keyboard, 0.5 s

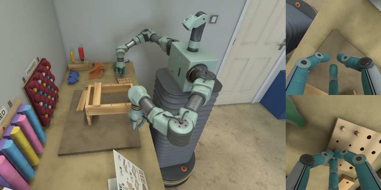R -157 848 1346, 0 100 0, 16 0 -99, 2, tips 0 -8 146, 8 5 146, -8 5 146. L 6 735 627, 0 100 0, -21 0 -98, 18, tips 0 17 147, 14 -9 147, -15 -8 147. Base. Camera 900, 4 63 78, 100 -6 0

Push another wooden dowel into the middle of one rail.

R> r19 x2
